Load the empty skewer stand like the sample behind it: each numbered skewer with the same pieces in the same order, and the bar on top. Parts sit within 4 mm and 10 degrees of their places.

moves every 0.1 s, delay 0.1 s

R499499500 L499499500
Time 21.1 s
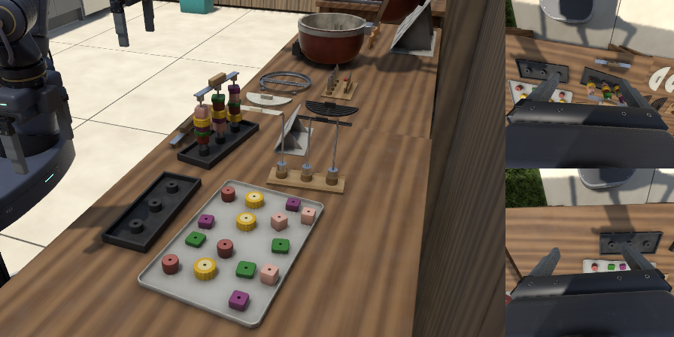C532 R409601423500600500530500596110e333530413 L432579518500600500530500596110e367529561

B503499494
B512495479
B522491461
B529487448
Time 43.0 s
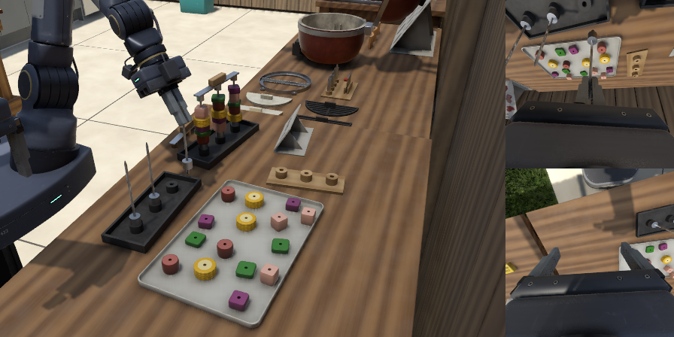C532 R404595387500600500549500587110e327530400 L463609469545581463564500577005e389529543

L485504499
hold
hold
hold
L495505504
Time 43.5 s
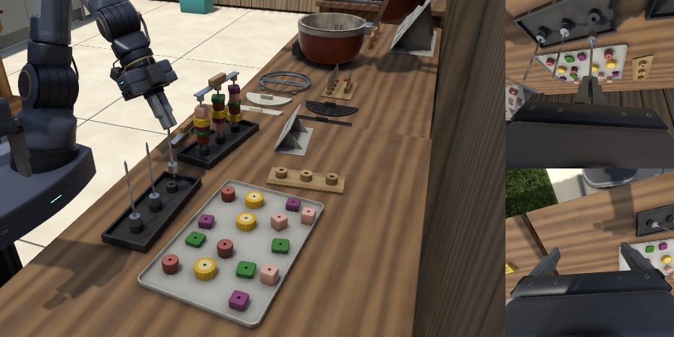C532 R404595386500600500549500587110e327530400 L455611468542582461567500574005e386529546

L492512507
L494516505
L497517502
L499516501
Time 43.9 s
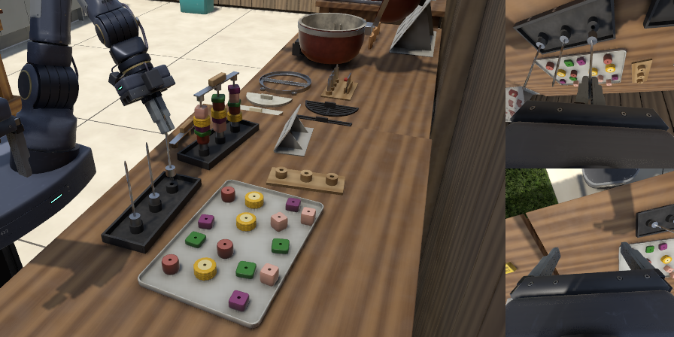C532 R404595387500600500549500587110e327530400 L453616470543582461567500574005e385529546

L499512501
L499507501
hold
hold
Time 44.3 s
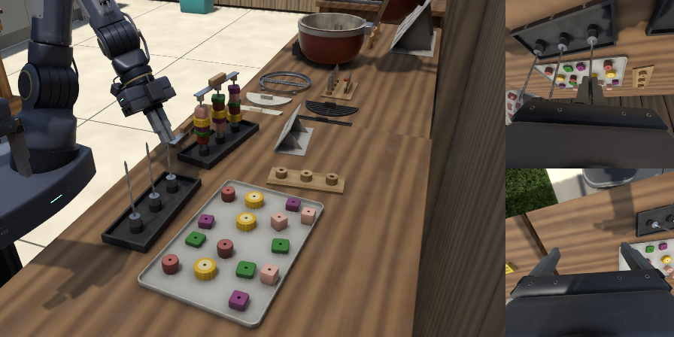C532 R404595387500600500549500587110e327530400 L453621470542582461567500574005e388529544

L499499500500500500522
hold
hold
hold
hold
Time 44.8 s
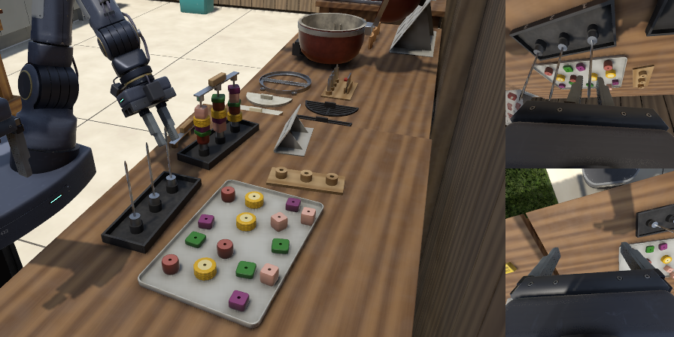C532 R404595387500600500549500587110e327530400 L453621470542582461567500574027e388529543

L499500501
L499497501501501500500
L501485500501503500500
L502473499502506501500
L505475498505514504500
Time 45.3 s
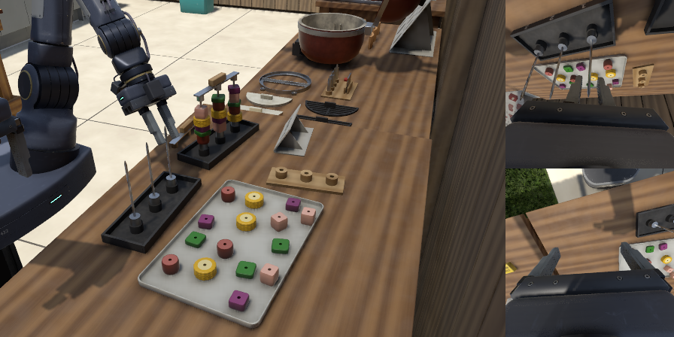C532 R404595386500600500549500587110e327530400 L453619470542582461568500573027e387529544

L508483496508522507500
L511490495510528507500
L514499495514536507500
L519508497518544506500
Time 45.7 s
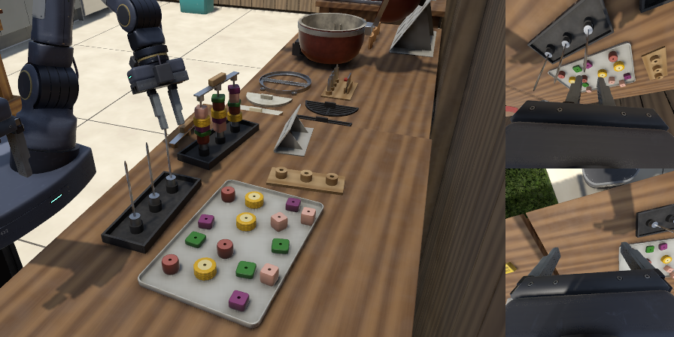C532 R404596387500600500549500587110e327530400 L457611468523589461587499550027e391529541

L522512497520548503500
L524512498520549500500
L526511498519549496500e541517468
L528511498518549493500
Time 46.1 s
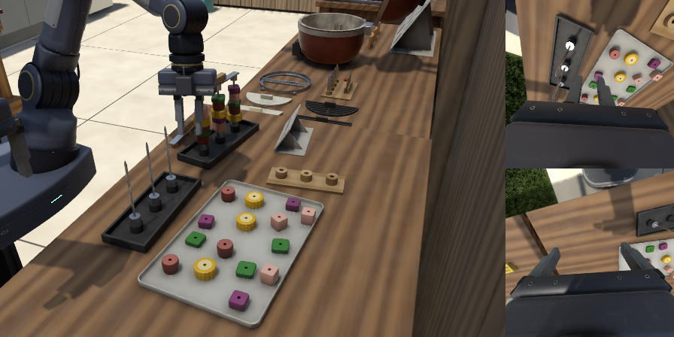C532 R404596386500600500549500587110e327530400 L466615467497598482599500484027e410532525

L530510498516549490500
L530510496513549487528
L532510494510550485500
L533509492507550484500
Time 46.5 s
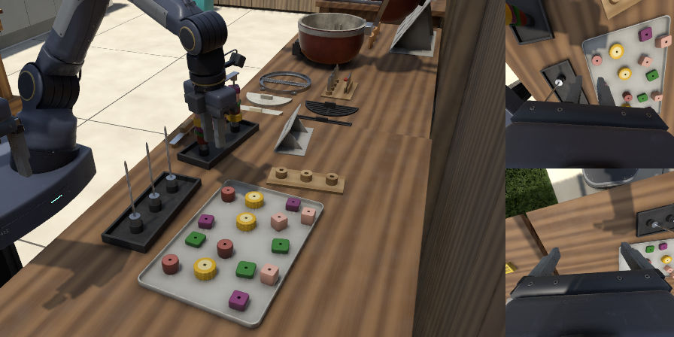C532 R404595386500600500549500587110e327530400 L479620465507600506562500422027e421538515

L534512491505551483500
L532516490502549483500
L525529491499540487500
L517540493497530490500
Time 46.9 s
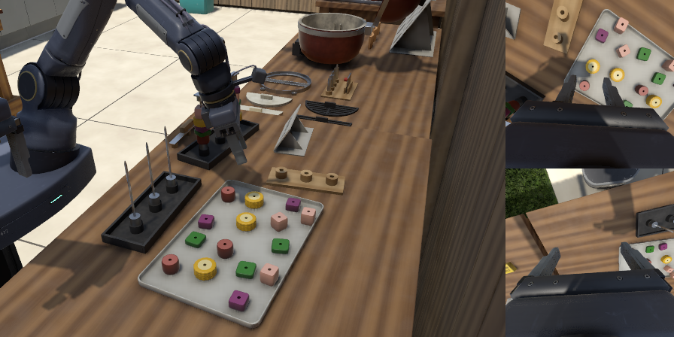C532 R404595386500600500549500587110e327530400 L494626461533594498493501400054e425541516

L509538496497517494500
L502527498498507497500
L499514500
hold
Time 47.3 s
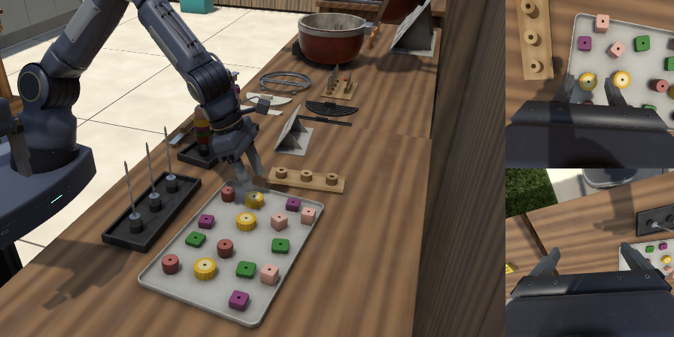C532 R404595387500600500549500587110e327530400 L499641459539591485464500407055e431546517

hold
hold
L500513501
L501525502
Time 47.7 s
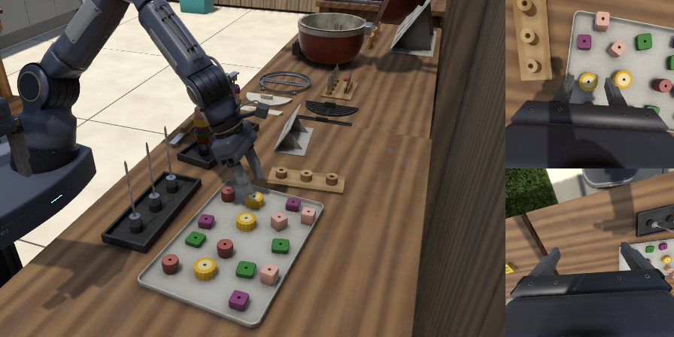C532 R404595387500600500549500587110e327530400 L499642459540590484464500407055e431546517

L500526502
L499517501500500500482
L499509500
L499503500
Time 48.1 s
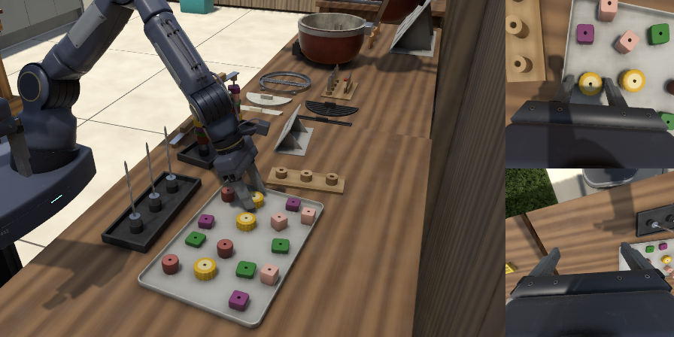C532 R404595387500600500549500587110e327530400 L499652459539591485464500407055e435550514

hold
hold
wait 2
L499499500500500500496
hold
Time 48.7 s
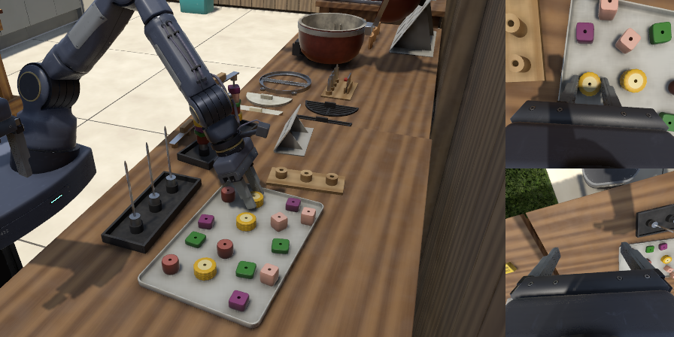C532 R404595387500600500549500587110e327530400 L499653459539591485464500407040e435550513

hold
L498486501
L495472501
L487460502
L479454503
